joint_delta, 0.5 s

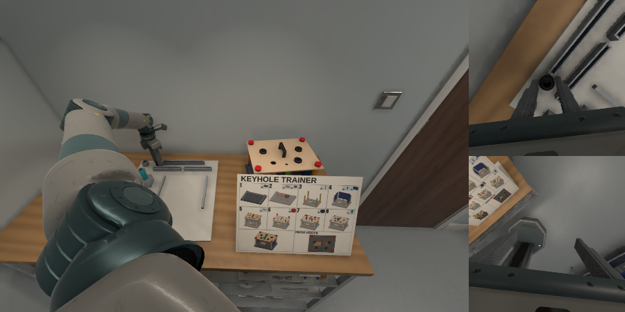R joints 130 47 -98 115 -57 97 -112, 467 -233 502, 0 0 -100, 0 -100 0, 128. L joints 41 87 -83 50 -62 57 -41, 300 892 30, 0 0 -100, 6 -100 0, 39. Torso joints 836. Base. Head 47 41. Camera 111 65 720, 51 55 -66, 74 -68 0

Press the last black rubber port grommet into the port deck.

L500498500495501502498461 B500500500
